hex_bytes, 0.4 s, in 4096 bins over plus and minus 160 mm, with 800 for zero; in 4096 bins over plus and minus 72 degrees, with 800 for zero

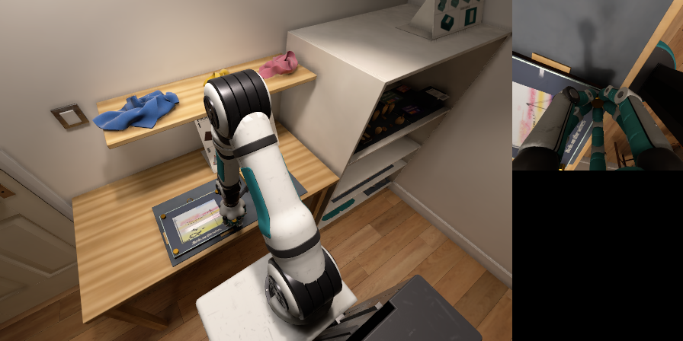R -93 864 447, 0 100 0, 1 0 -100, 18, tips 0 -17 148, 16 -6 148, 11 14 148, -9 14 148, -16 -5 147. Base. Head -32 50. Camera 911, 0 77 64, 100 0 0

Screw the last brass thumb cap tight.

8007FF80D80A7FECF8FE38008807CB75883F7A579076C7B286A7637A486E8187AB800800800800800
